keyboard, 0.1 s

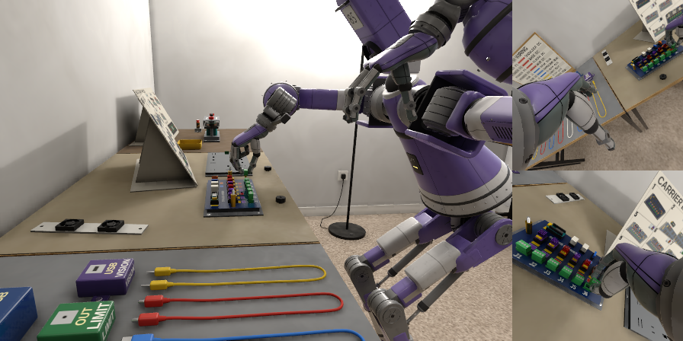R -28 258 957, 0 100 -1, -99 0 -11, 8, tips 15 35 124, 24 58 125, 6 57 125, -10 44 55. L 223 58 602, 0 100 0, 99 0 10, 96, tips 15 12 123, 21 -106 124, 4 -106 125, -13 -107 122. Base. Camera 317, 0 26 96, 100 -1 0

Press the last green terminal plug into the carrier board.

R> f1 x8
